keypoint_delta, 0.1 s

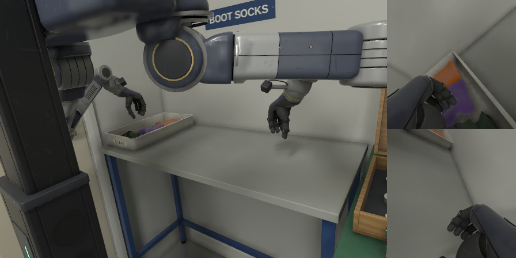R 251 282 796, 0 100 0, -21 0 98, 45, tips 15 17 124, 21 76 125, 4 77 125, -13 77 122, -28 79 109. L -285 247 1137, 5 100 4, -68 6 -73, 32, tips 15 -24 124, 21 -71 125, 4 -72 125, -12 -72 122, -28 -74 109. Base. Camera 384, -3 29 96, 99 11 0

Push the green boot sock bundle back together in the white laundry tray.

R500500500499499505501499496t500500499i500500500r500500500l500500499 L475530518494498492498500501t500501500i500500500m500501499r500500500l500500500 B500500500
